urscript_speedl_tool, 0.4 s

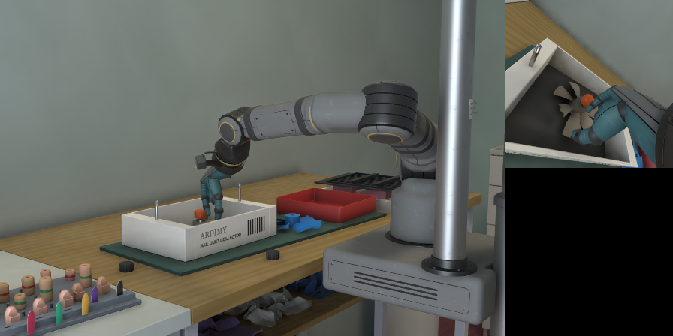R -84 311 1387, 0 100 1, -45 -1 90, 25, tips 13 12 104, 12 63 105, 5 36 63. Base. Camera 385, 0 15 99, 100 1 0

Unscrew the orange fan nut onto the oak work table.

speedl(in_tool([-0.008, 0.022, -0.001, 0.00, 0.00, 0.00]), a=5)
rq_move(156)
set_thumb([0.000, 0.000, 0.000])
set_index([0.001, 0.007, 0.001])
set_middle([0.000, 0.000, 0.000])
set_base([0.000, 0.000, 0.000])
